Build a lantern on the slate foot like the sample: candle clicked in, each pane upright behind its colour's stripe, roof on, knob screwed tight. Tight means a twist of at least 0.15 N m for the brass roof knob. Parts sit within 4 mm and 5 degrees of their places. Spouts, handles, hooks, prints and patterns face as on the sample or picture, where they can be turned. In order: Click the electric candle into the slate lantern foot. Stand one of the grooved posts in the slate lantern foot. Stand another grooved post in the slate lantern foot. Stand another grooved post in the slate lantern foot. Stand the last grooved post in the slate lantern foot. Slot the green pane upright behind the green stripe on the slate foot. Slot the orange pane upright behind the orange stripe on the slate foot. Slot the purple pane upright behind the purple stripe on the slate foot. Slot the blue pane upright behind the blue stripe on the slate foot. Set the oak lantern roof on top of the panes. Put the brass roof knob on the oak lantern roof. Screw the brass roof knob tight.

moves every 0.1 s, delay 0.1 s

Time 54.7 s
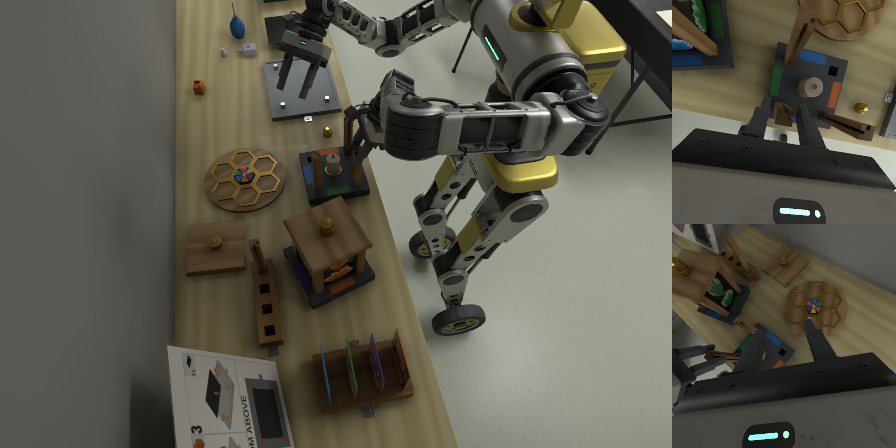C558 R472683455464571439414500551054e537691520 L511707430460591492480500598036e531626369

L491466489e509477484
L483478478
L474490467
L468498460
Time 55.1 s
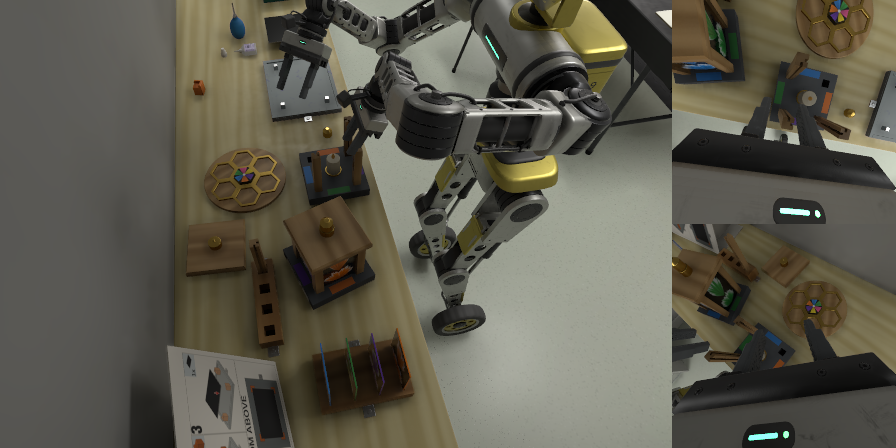C558 R472683455464571439414500551054e538690520 L503696421460591492480500598036e535619359

L466501458
L467501458500501500500
L467500458e513502477
L467500458
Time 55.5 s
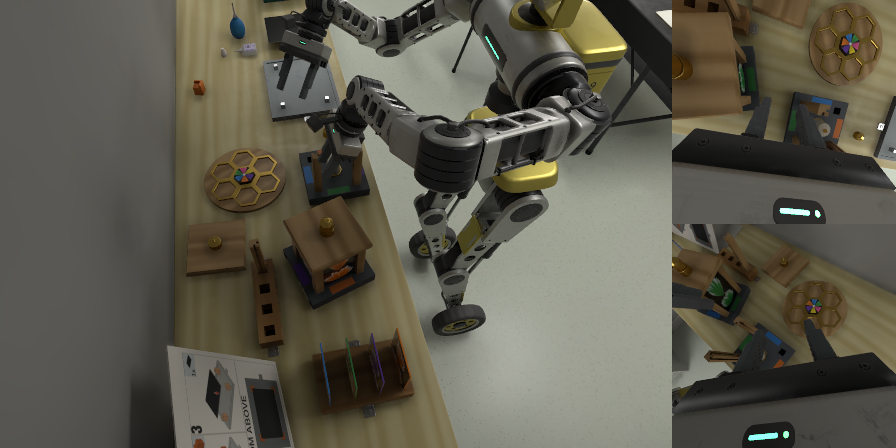C558 R472683455464571439414500551054e538690520 L488696403460592492481500598036e540621346

L466500459
L467502458
L467502458
L467503458
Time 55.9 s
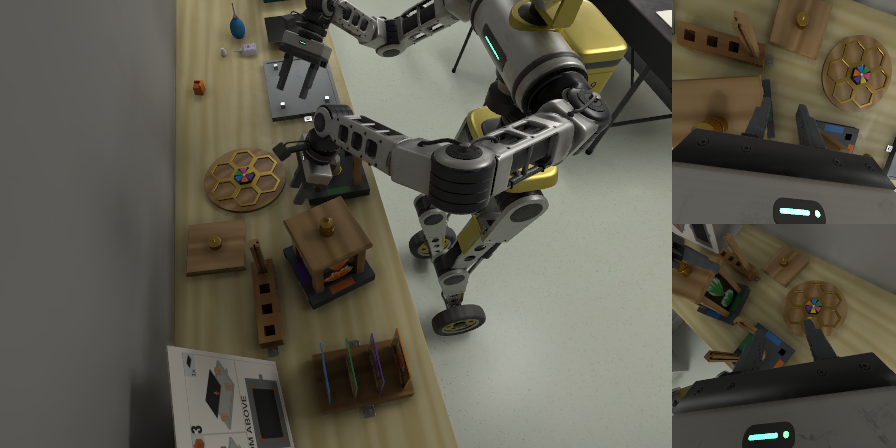C558 R472683455464571439414499551054e538690520 L473697385460592492481500598036e544624340

L466504459
L467505460500501500500
L469508462
L474516470
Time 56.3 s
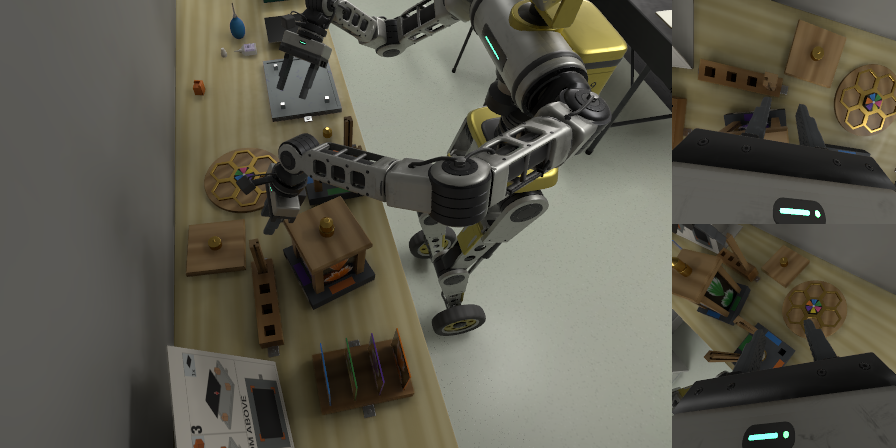C558 R472683455464571439414499551054e538690520 L458699367461592493481500598036e543630340

L481526483
L488529493
L495525499e495510508
L499520500e496506505
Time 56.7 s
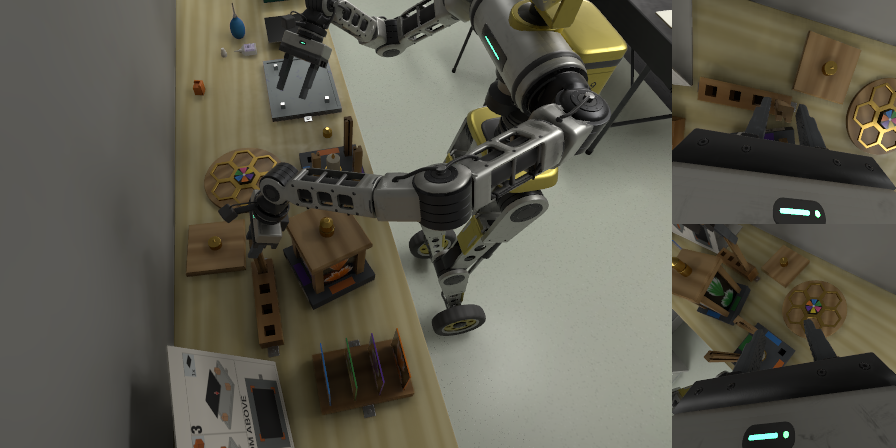C558 R472683455464571439414499551054e538690520 L453711362461592493481500598036e539638344

L500517501e499509503
L500513500e499507502
Le500501501
hold
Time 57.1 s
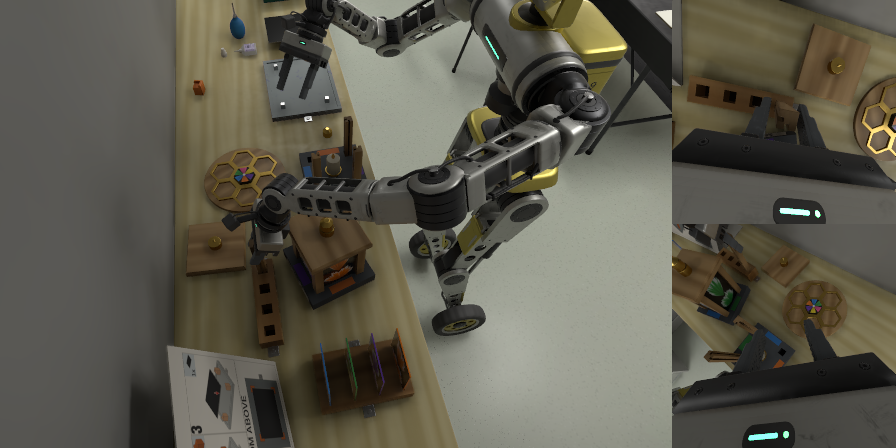C558 R472683455464571439414500551054e538690520 L453716362460592493481500598036e539640345

hold
hold
L500500500
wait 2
R499500506500503500500 L500500500500500500464
R499500514500506500500
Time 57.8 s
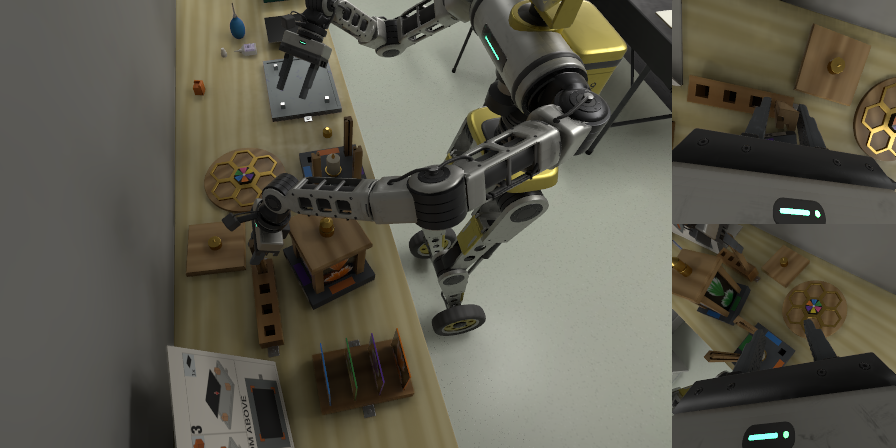C558 R472683455463571440414500551054e538691520 L453716362460592493481500598035e539640345

R498500525500511500500
R498500533500515500500 L500499500
R497500539500518500500 L500492500
R497500541500519500500 L500483501
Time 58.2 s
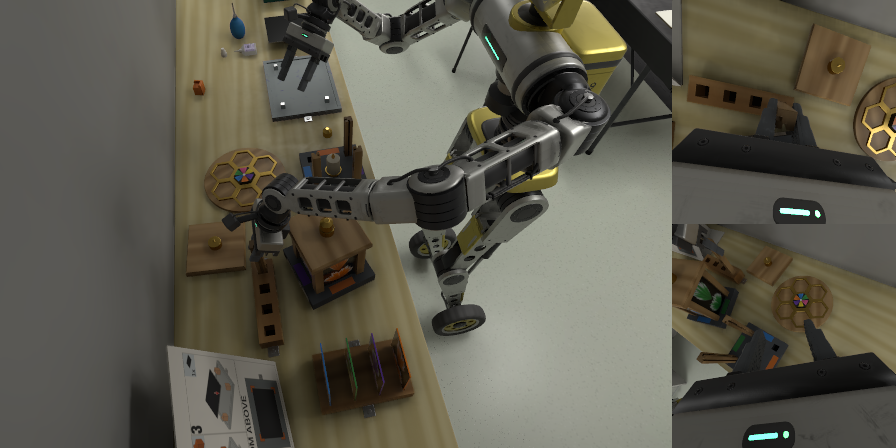C558 R471683467453571447425500566054e544691527 L453715362461592493481500598020e539639345

R497500542500519500500e518503514 L500470502
R497500542500519500500e517503511 L502461505
R498500542500519500500 L505464517
R498501542500519500500 L509474531
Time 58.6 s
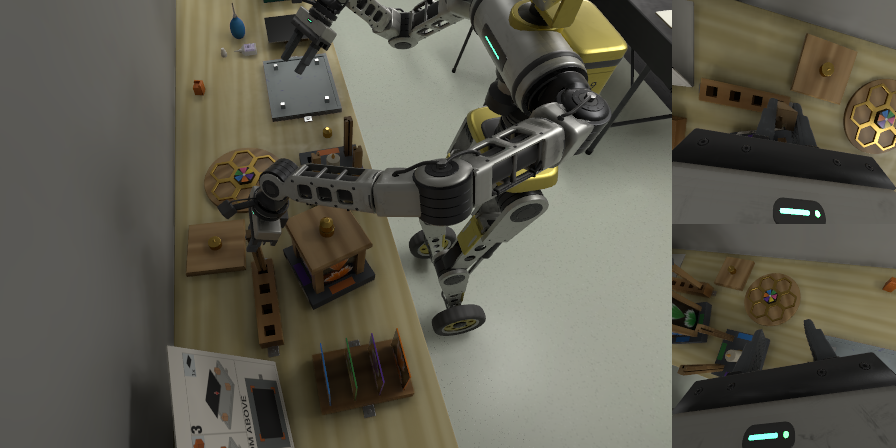C558 R470683486440570463447500585054e551692533 L453702364460591493481500598020e540631344

R498501543500519500500 L512481543
R498500543500519500500 L513486549
R499500542500519499500e510501506 L514490551
R499500543500519499500e508501504 L514493551
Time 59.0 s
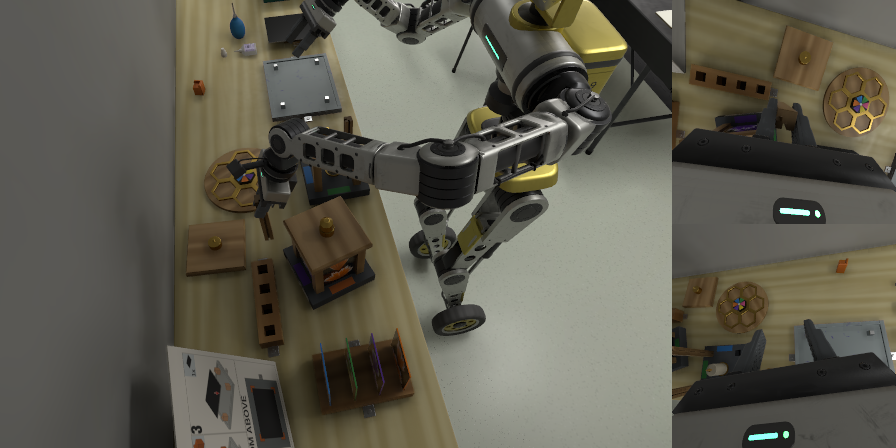C558 R470683504431570481474500596054e557692538 L459694383460591493481500598020e538625349

R499500543501519500500 L514495551500499500500
R499500543501519500500 L515498552
R499501541500518500500 L515499553
R500501538500517500500 L514501552
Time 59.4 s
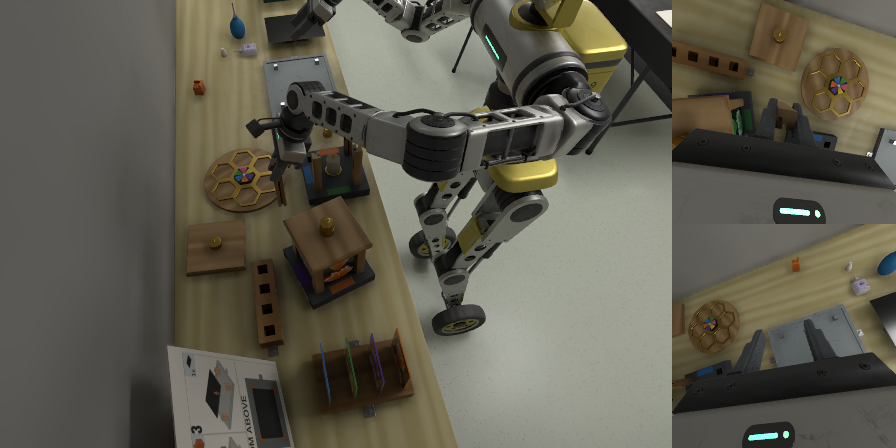C558 R470683523429571501502500600054e561692540 L466692406460591492480500598020e534622360

R500500528500513500500 L514503551
R500500518500508500500e502496506 L515505551
R500500508 L515508551
R500500502500501500500 L514511551
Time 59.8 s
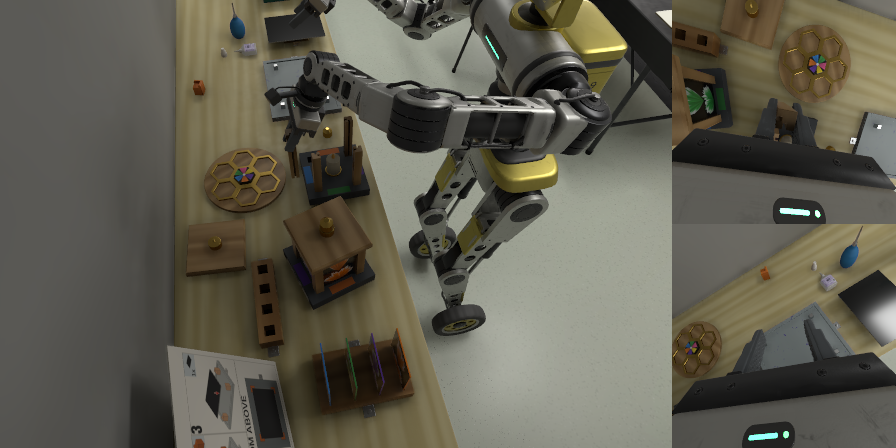C558 R470683534430571513519500598054e562691542 L473694428460591492480500598020e530623375

L513513548
L512514542500499500500
L508514529
L504513516
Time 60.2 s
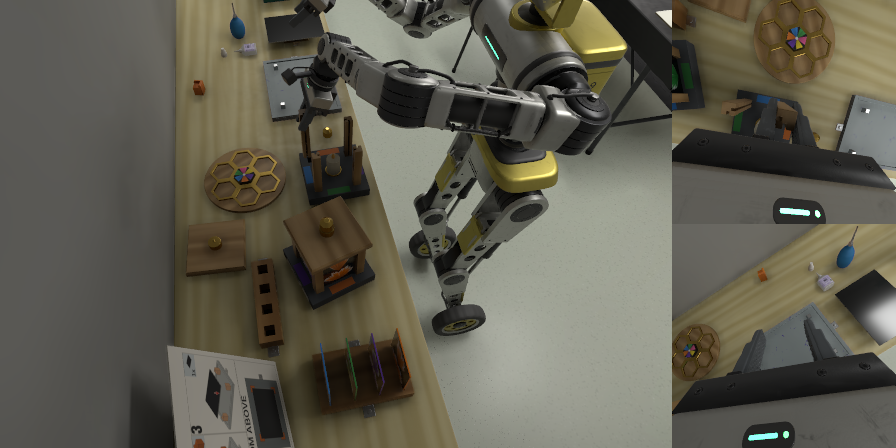C558 R470683534431571513519500598054e562691542 L479700448461592491479500598020e529628390

L501508506
hold
hold
hold
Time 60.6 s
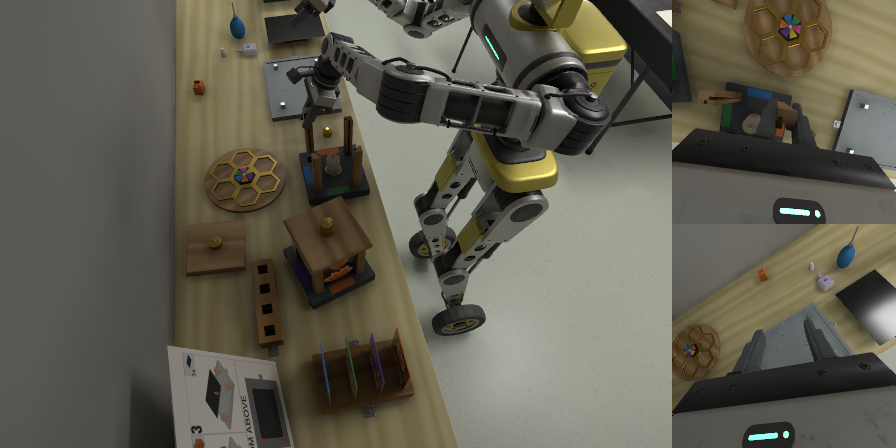C558 R470683534430571513519500598054e562691542 L479702450461592492479500598020e529630392

hold
L500505500
L500511500
L501516500
L501517500
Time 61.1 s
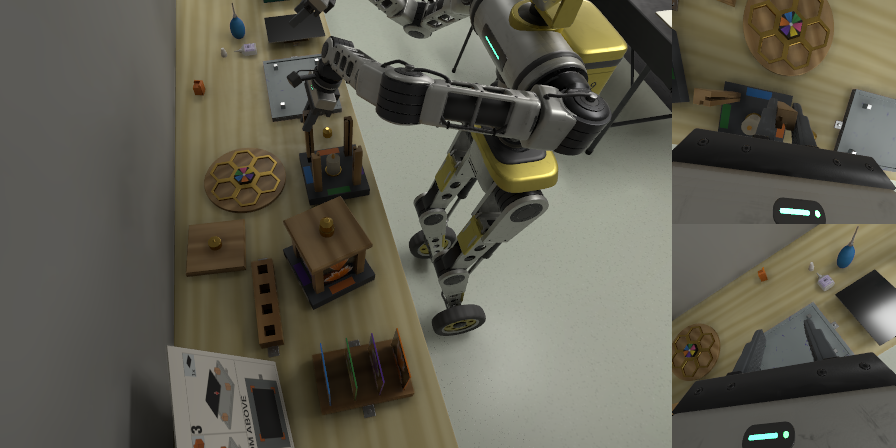C558 R470683534431571513519500598054e562691542 L479707450461591491479500598020e528632393

L500514500
L500510500
L500507500
L500506500
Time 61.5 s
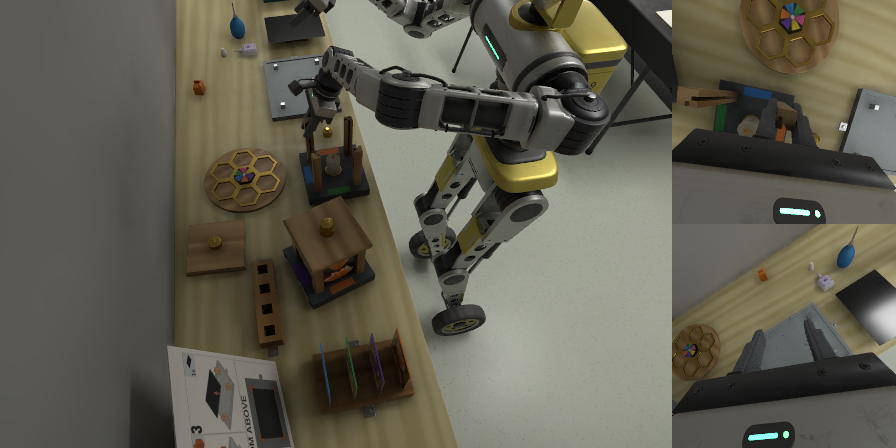C558 R470683534430571513519500598054e562691542 L479711450461592492479500598020e528635393

hold
hold
hold
L500506499e500501502
L500510499e500503503
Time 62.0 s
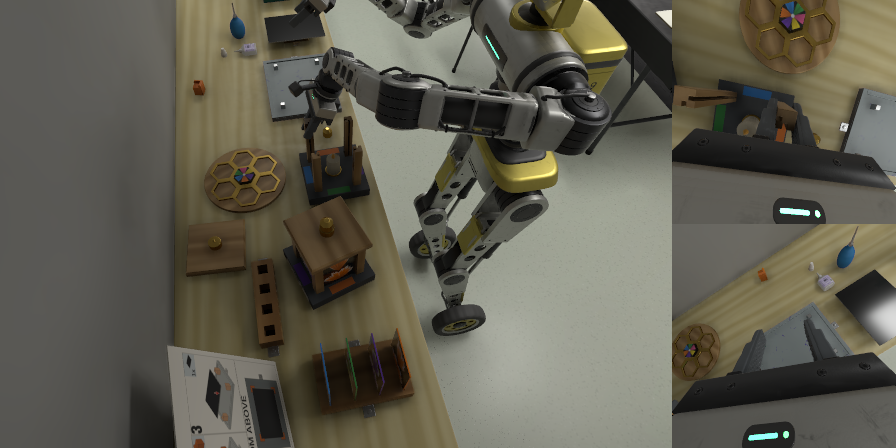C558 R470683534430571513519500598054e562691542 L479712450460591492479500598020e528635394

L500512499e500504503
L499513499
L499514499
L499513499
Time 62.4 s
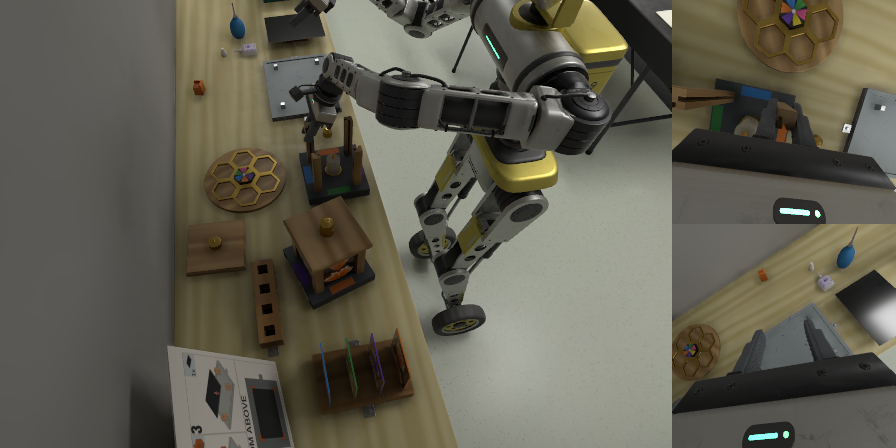C558 R471683534430571513519500598054e562691542 L479716450460591492480500598020e528637395

L499511499
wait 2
L499510499
L499507499
L500504499
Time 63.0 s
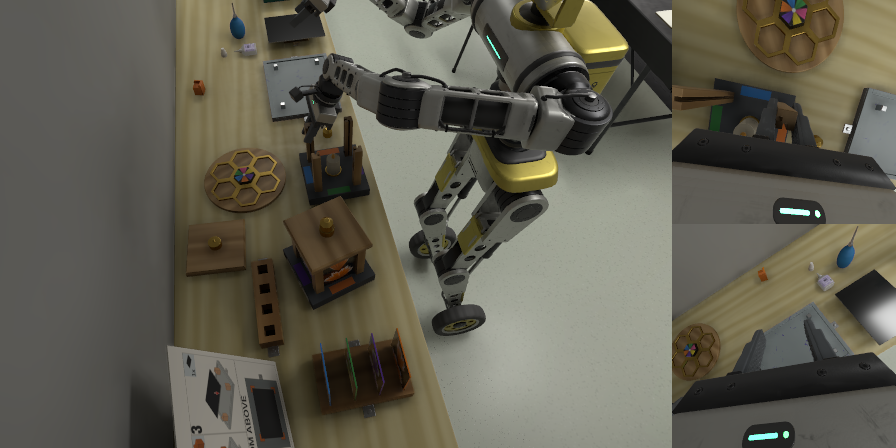C558 R471683534430571513519500598054e562691542 L479716450460591492479500598020e529637395

L500503499
hold
hold
L500503499500500499513
hold
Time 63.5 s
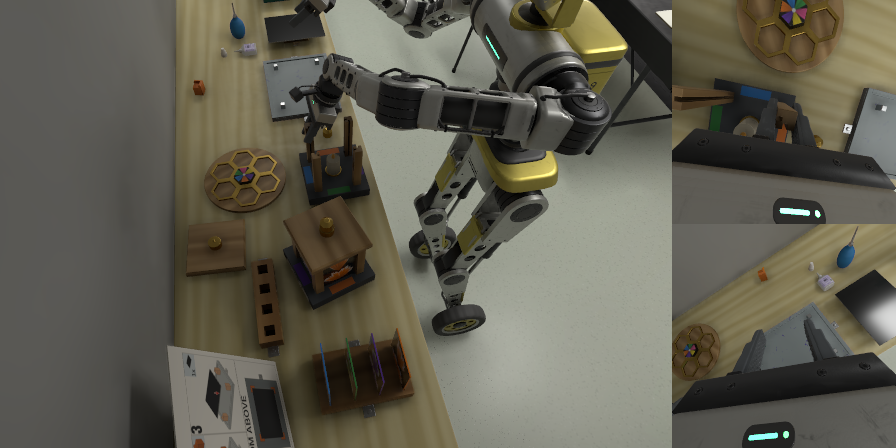C558 R470683534430571513519500598054e562691542 L479716450461592492480500598031e528637395

hold
hold
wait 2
L499496500
L500488500
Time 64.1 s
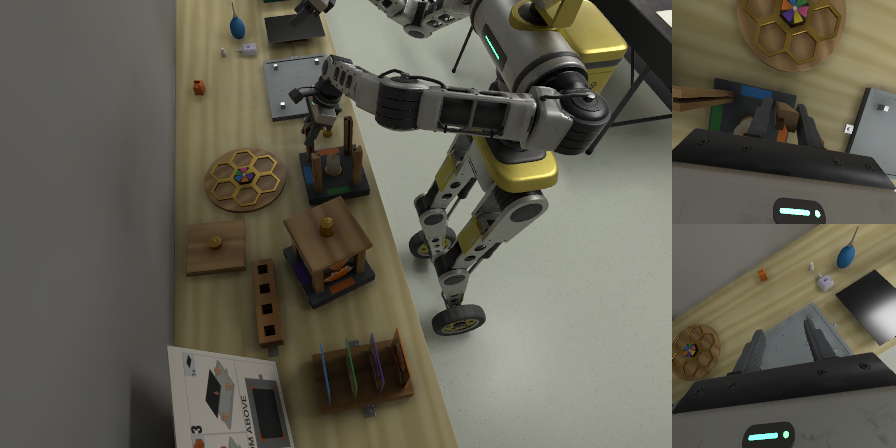C558 R470683534430571513519500598054e562691542 L479716450461592492479500598033e528637395

L500475500
L500462499
L499458493500498501500
L499463482499495501500
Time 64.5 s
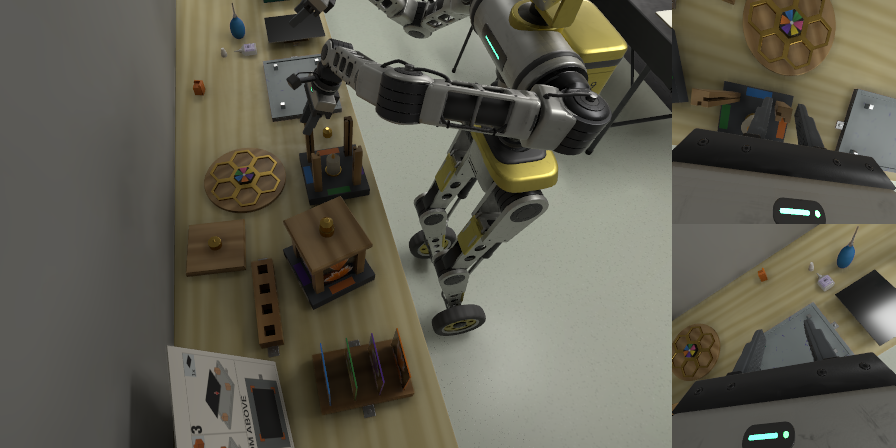C558 R470683534430571513519500598054e562691542 L479701449460591491479500598033e529628391

R500500500 L498473467498491501500
L497483453497487501500
L497488445497484501500
L498489444497484501500
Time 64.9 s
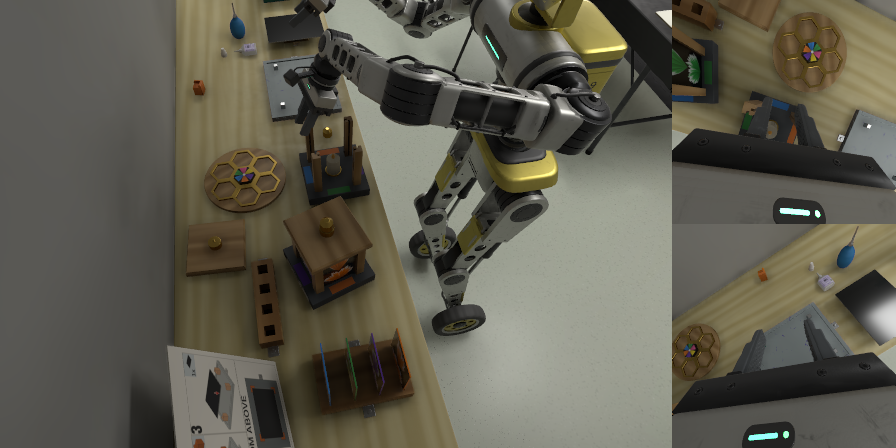C558 R470683534430571513519500598054e562691542 L478692430461590481461503592033e530621379

L498490444497484502500
L497489444497484502500
L497489444497484501500e510489473
L498489444497484501500e511489475
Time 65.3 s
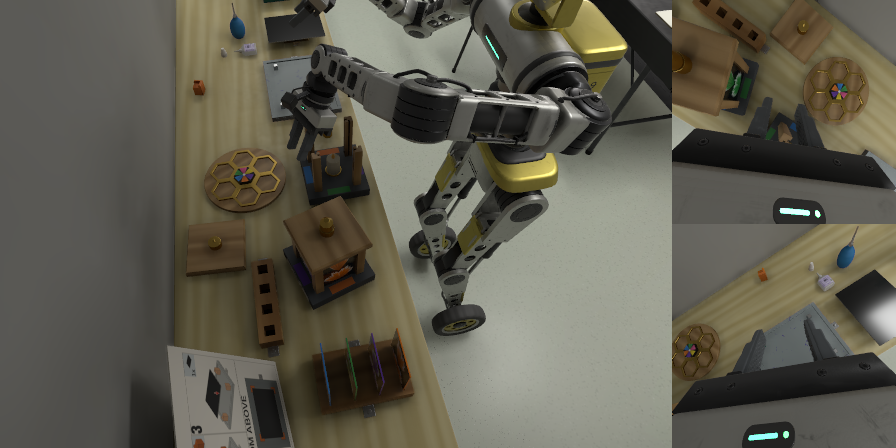C558 R470683534430571513519500598054e562691542 L476687406465588469440505580033e533616366

L499490444497484502500
L500491444497484502500
L502493444497484502500
L505497444497484502500
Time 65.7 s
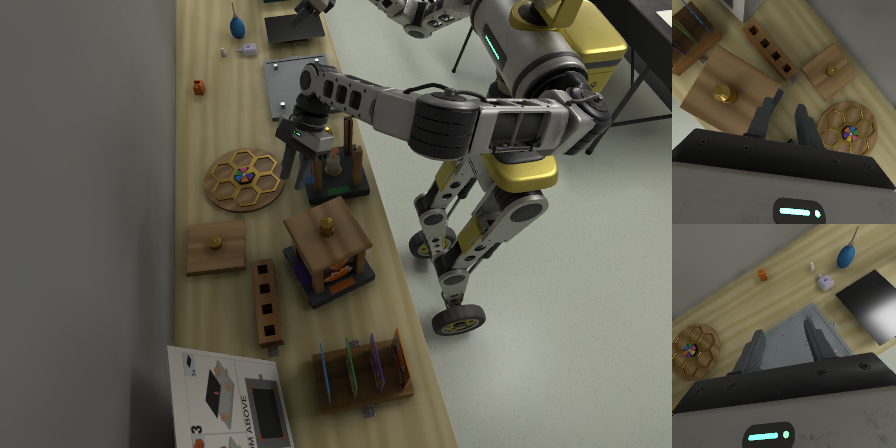C558 R470683534431571513519500598054e562691542 L476683378472585456421506561033e538614355

L510502444497483501500
L514506446497483501500
L517510448497484502500e514502478
L520514450497485502500e515508475
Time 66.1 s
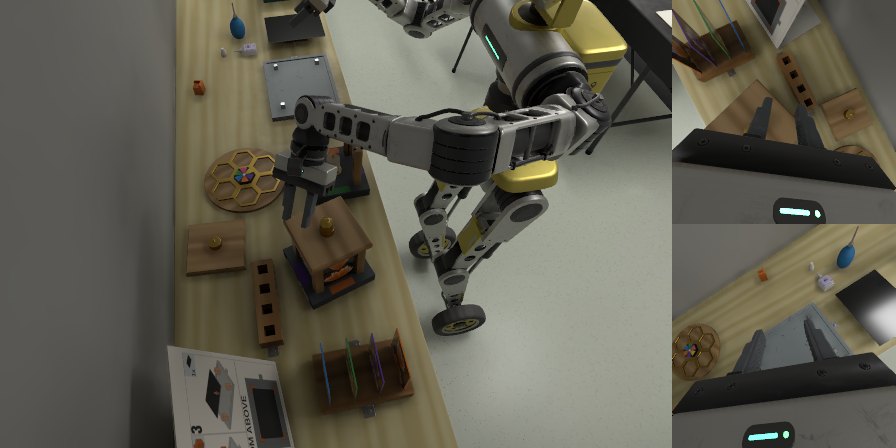C558 R470683534430571513519500598054e562691542 L481686357481583448409506542033e544615344

L522516451497485502500e516517472
L522517451497485502500
L522517451497484501500e517520476
L523517452497484501500
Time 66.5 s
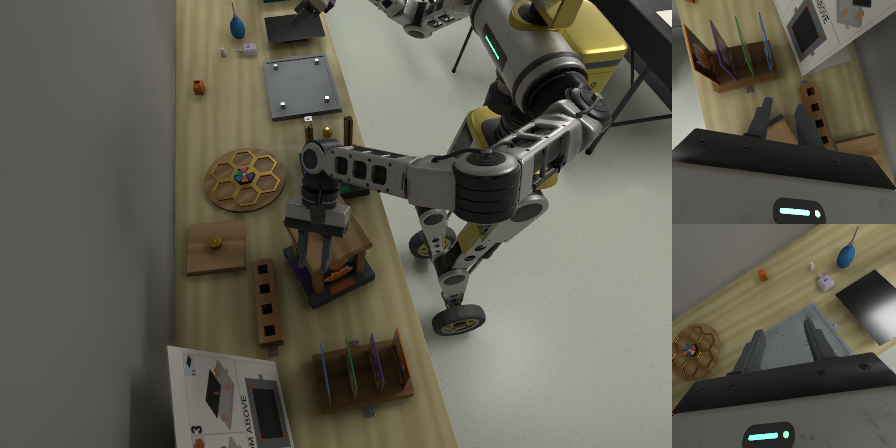C558 R470683534431571513519500598054e562691542 L491694333494580441401504516033e551622332

L523517451497485502500
L523516451497485502500e518517482
L523517452497485502500e517518484
L523517453497485501500
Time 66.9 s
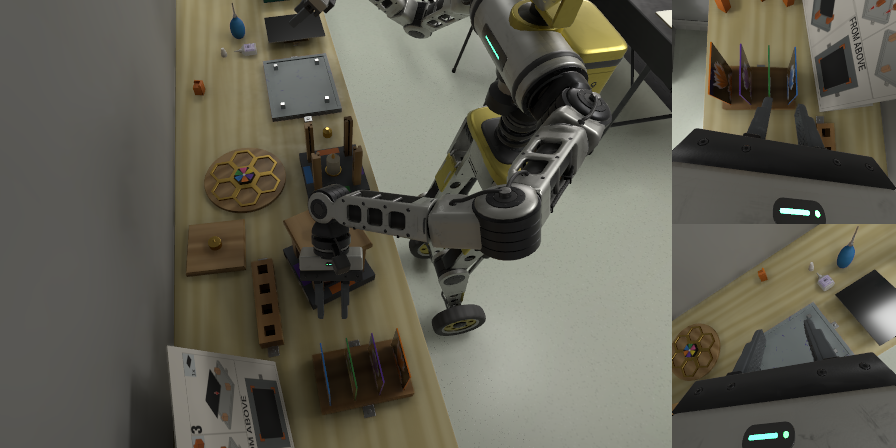C558 R470683534431571513519500598054e562691542 L500701314504578438400502496033e559629324

L520521457498487501500
L514527465499491501500
L508530476499496501500e504520496
L504527488e500519499
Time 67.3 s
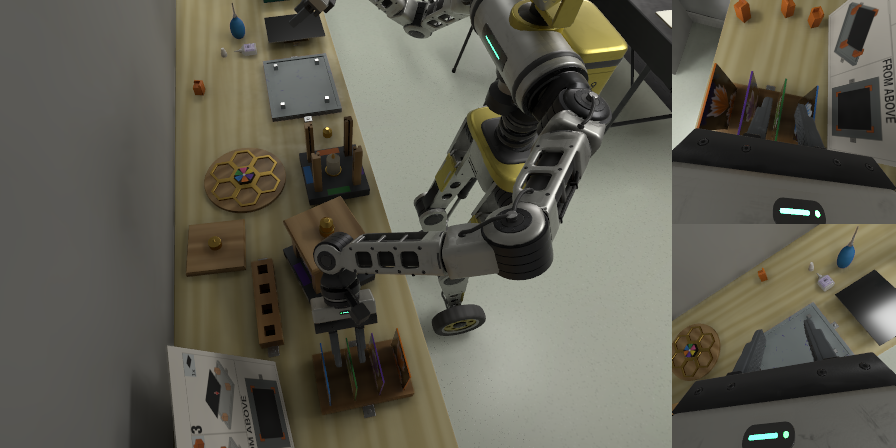C558 R470683534430571513519500598054e562690542 L506712298512577437402500482033e563637321

L502523496
L499518500500500500500
L499513501
hold
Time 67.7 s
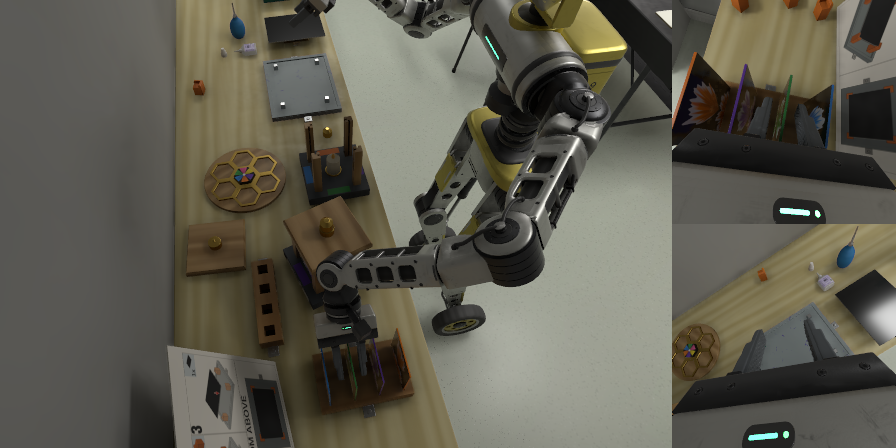C558 R470683534431571513519500598054e562691542 L506720297512577437402500481033e561641322

L500501500
hold
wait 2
L500500500500500500467
hold
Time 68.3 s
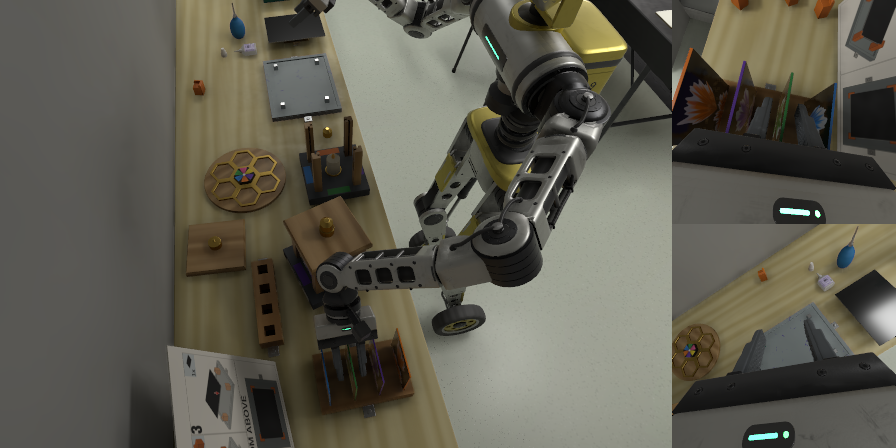C558 R470683534431571513519500598054e562691542 L506720297512577437402500482006e561641322

hold
hold
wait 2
L500496500
L500488500
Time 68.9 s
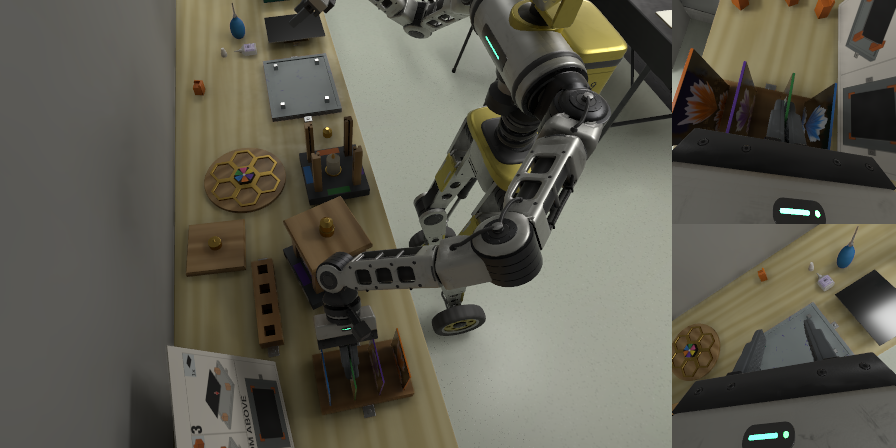C558 R470683534431571513519500598054e562691542 L506720297512577437402500482003e561641322

L500475501
L499461503500501500500
L499453510500503500500
L498452519500506500500
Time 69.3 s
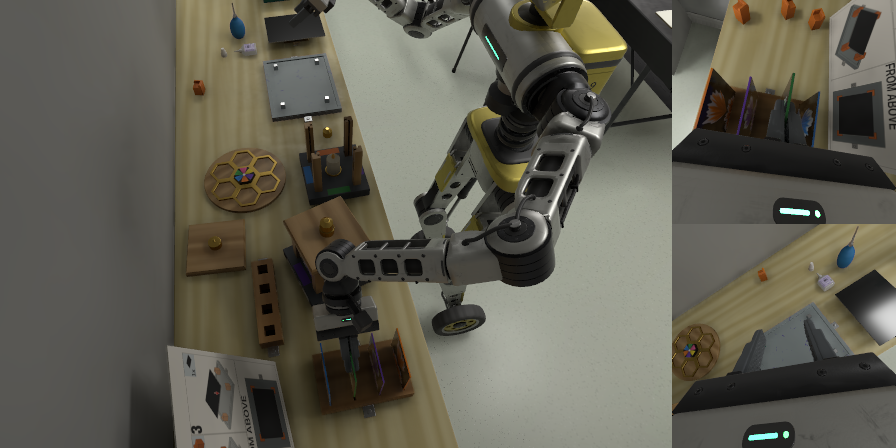C558 R470683534431571513519500598054e562691542 L506704299510577437401500484003e565635319

L497453525499509500500
L497453528499510500500e507479499
L497454529500510500500
L496455530501510499500
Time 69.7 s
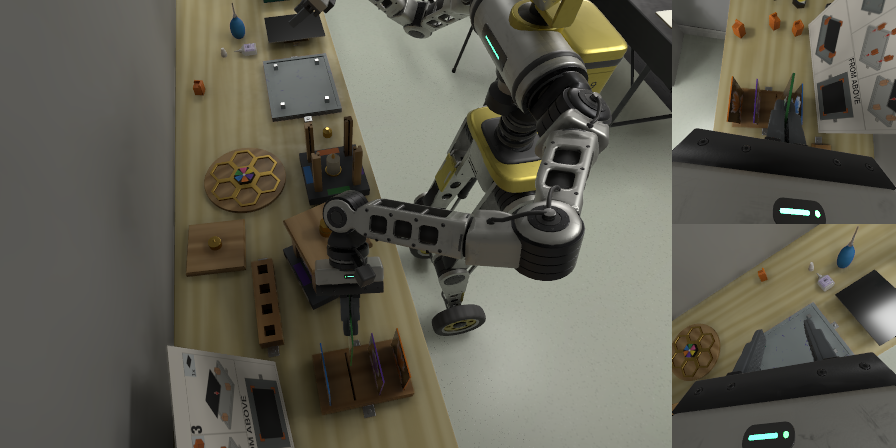C558 R470683534430571513519500598054e562690542 L505684311501577436400499498003e569626318

L496456530500510499500
L496456532500510500500
L496459536500512500500
L495464540500514500500e494480510
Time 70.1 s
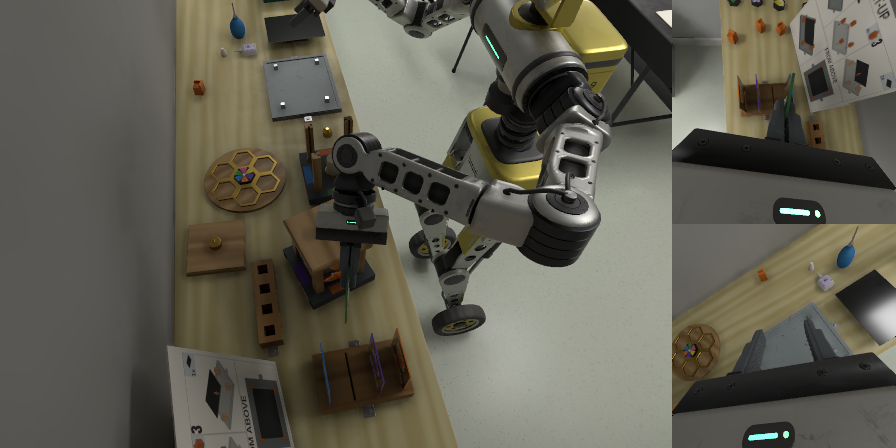C558 R470683534431571513519500598054e562691542 L504665326490577437401500515003e569619320

L494472546500515500500e492476513
L494480550500516500500e489476516
L494488553500518500500e486481517
L494495555500518500500e484487517
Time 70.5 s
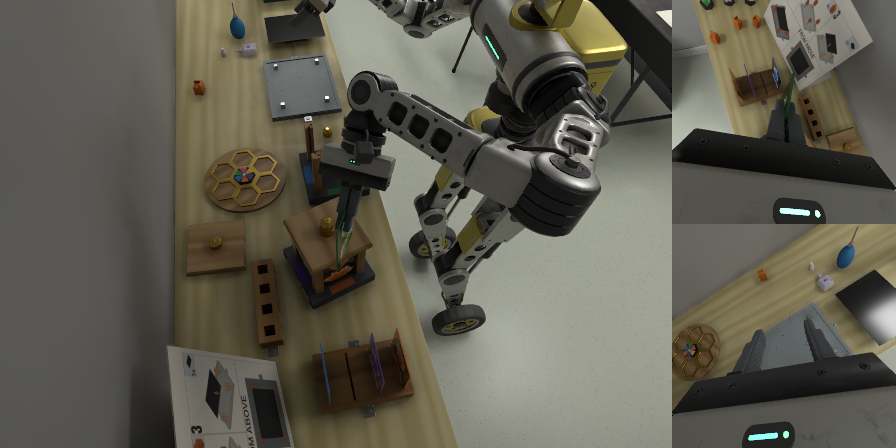C558 R470683534430571513519500598054e562691542 L502655347475576441408500539003e564609327

L493499556500518500500e481490519
L493501556501519500500e480492520
L494501556501519500500e480492521
L495501556500519500500e480493524
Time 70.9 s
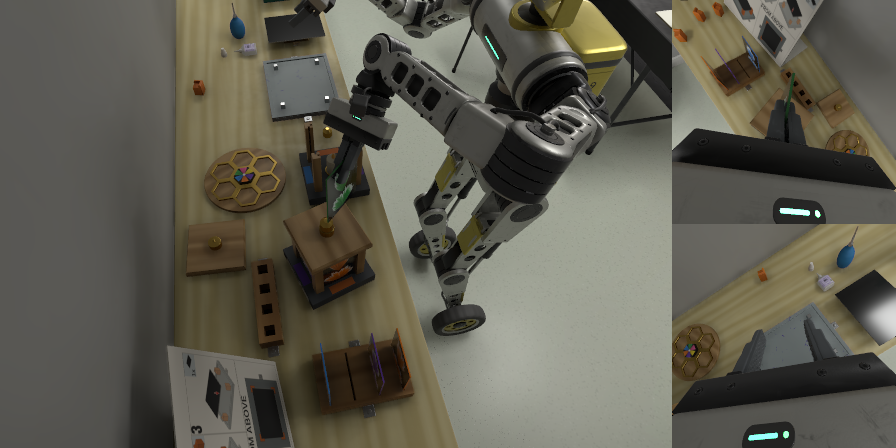C558 R470683534430571513519500598054e562690542 L499655375457576451425500566003e556605336

L494502556500519500500e480494526
L494505556500518499500
L494508556501518500500
L495512555501518500500
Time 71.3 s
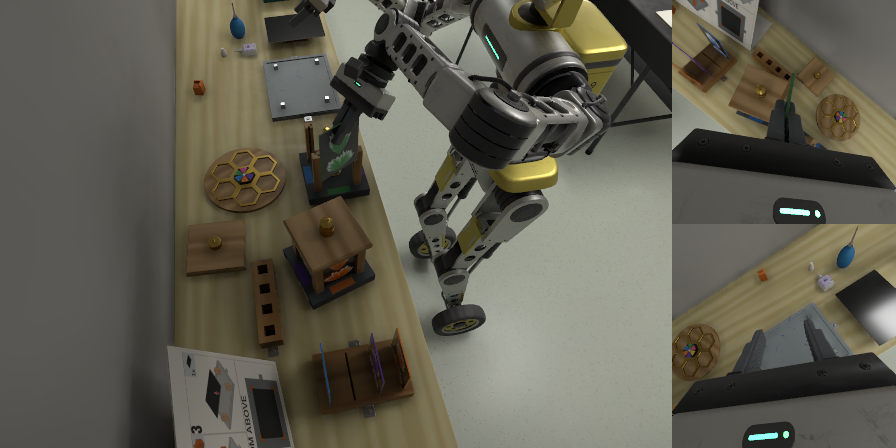C558 R470683534431571513519500598054e562691542 L497657396447577463443500582003e547604349

L495515554500518500500
L495518554500518500500e481505531
L496520552501517500500e483507531
L497521549501516500500e485510529
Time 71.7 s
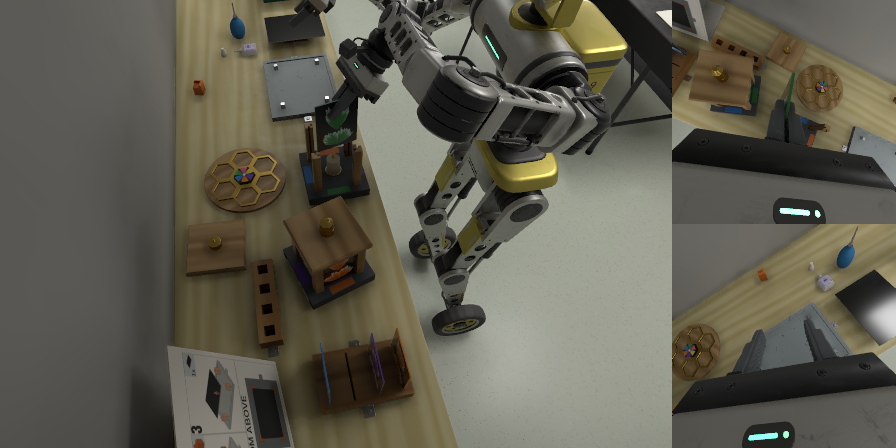C558 R470683534431571513519500598054e562691542 L496665420440577478466500594003e539606362

L497520539500513500500
L498517523500508500500
L499512510501504500500
hold
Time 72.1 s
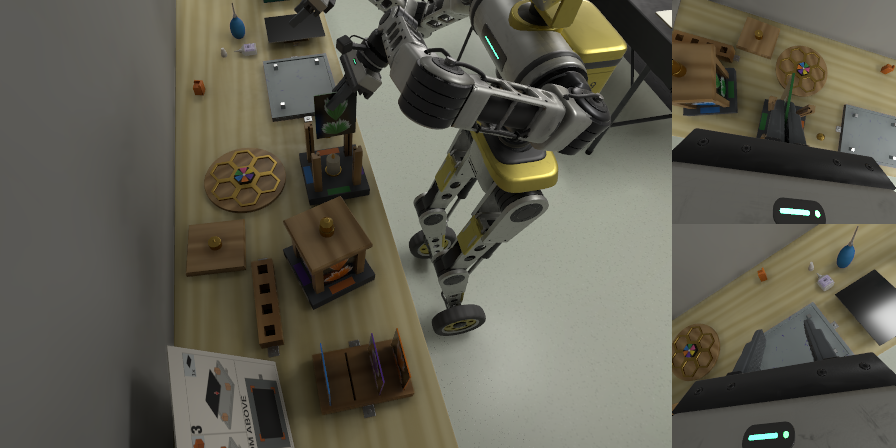C558 R470683534431571513519500598054e562691542 L495672432438577487479500598003e535610370

L500501500
hold
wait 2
L501505495
L501510489499501501500
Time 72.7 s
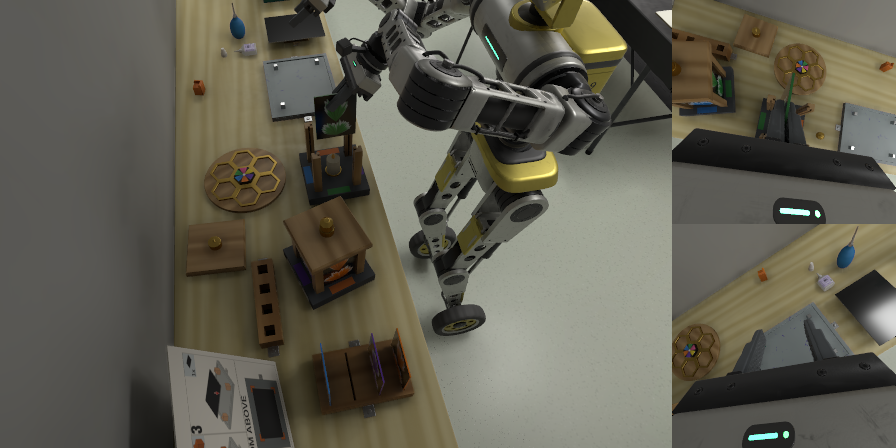C558 R470683534431571513519500598054e562691542 L495673432437577487480500598003e535611369

L501515488
L502517489
L502515494
L501511498
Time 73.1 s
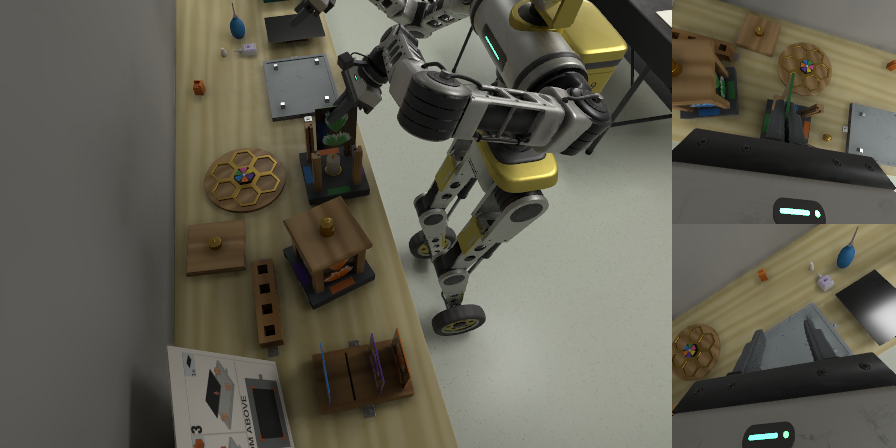C558 R470683534431571513519500598054e562691542 L496680427437576487480500598003e534614366

L500509500
L500507500
L500504500
hold
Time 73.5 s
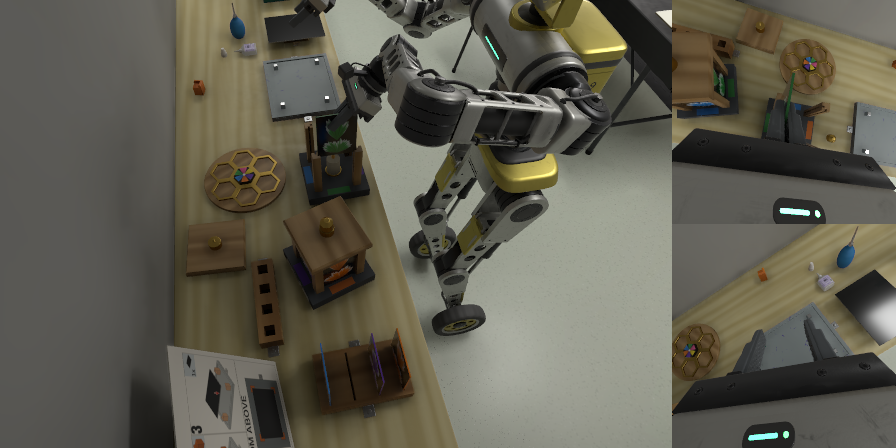C558 R470683534431571513519500598054e562691542 L496683427437576487480500598003e534616366

hold
hold
L500506500
L500514500
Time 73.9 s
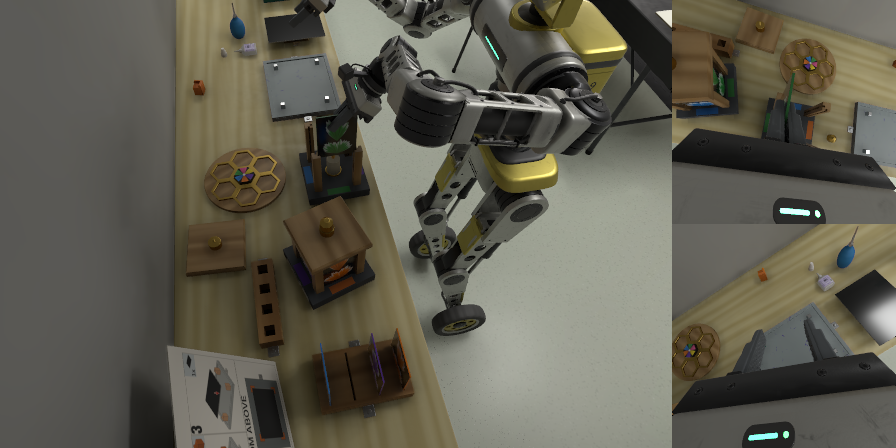C558 R470683534430571513519500598054e562691542 L496684427437576487480500598003e533617366

L500523500e495511505
L500529500e495512506
L500532500
L500532501
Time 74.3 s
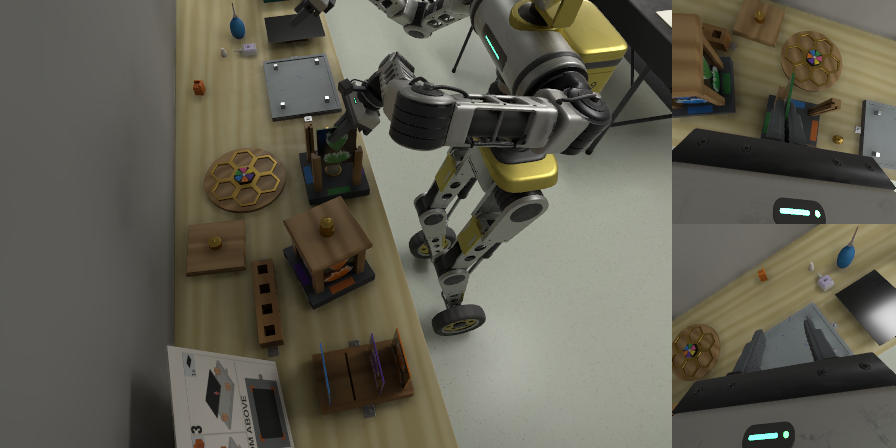C558 R470683534431571513519500598054e562691542 L496696427437576487480500598003e531623369

L500532500
L500532500
L500528500
L500524500
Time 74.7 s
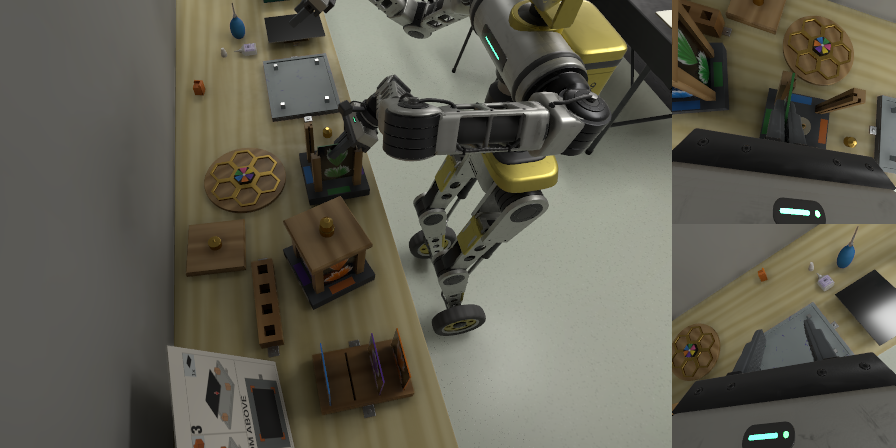C558 R470683534431571513519500598054e562691542 L496710427437576487480500598003e529632371

L500518500
L499512500
hold
hold
